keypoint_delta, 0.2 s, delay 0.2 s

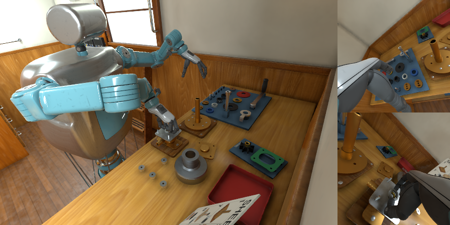R -47 484 601, 0 100 0, 75 1 -66, 14, tips 17 26 106, 17 67 107, 6 44 65. L 104 355 918, 0 100 0, -95 0 31, 96, tips 15 12 123, 21 -106 124, 4 -106 125. Base. Camera 1397, -5 54 84, 100 9 0

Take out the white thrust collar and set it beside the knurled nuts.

R500481500503500497496500503t500501500i500497500m500500502 B500500500
